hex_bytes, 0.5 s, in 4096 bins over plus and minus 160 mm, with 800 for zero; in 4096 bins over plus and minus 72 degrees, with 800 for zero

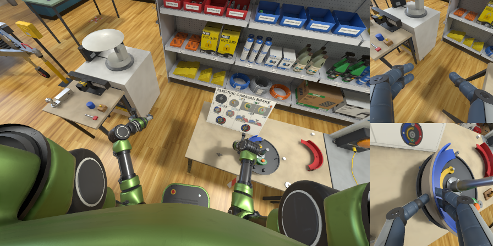R 407 879 309, 57 79 21, 79 -47 -40, 5, tips 0 -11 144, 12 10 146, -12 10 146. L -260 685 434, -17 64 75, 98 0 22, 69, tips 0 44 145, 12 -43 146, -12 -42 146. Base. Camera 1791, 0 87 50, 100 0 0

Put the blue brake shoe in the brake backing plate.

7BC7AB88D800800800FFF8008008008007FD7F380080080080080080080080080072D800800800800800800800800800800800800
